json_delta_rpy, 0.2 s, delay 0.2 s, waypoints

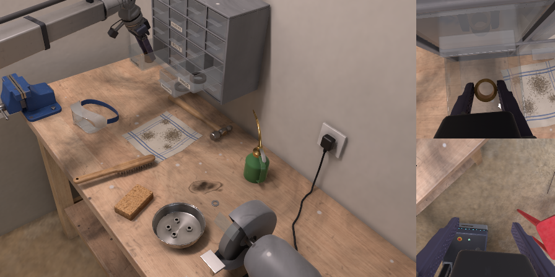R 793 -169 223, 0 0 -100, 0 -100 0, 80. L 496 900 238, 25 25 -94, 71 -71 0, 34. Camera 811 -403 995, -5 76 -65, 99 11 5

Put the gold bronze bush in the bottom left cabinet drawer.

{"right": {"position": {"x": -0.2, "y": 0.5, "z": 2.1}}, "left": {"position": {"x": 0.0, "y": -1.2, "z": 2.3}, "rotation": {"roll": 0.2, "pitch": -0.3, "yaw": 0.0}, "grip": 0.52}}
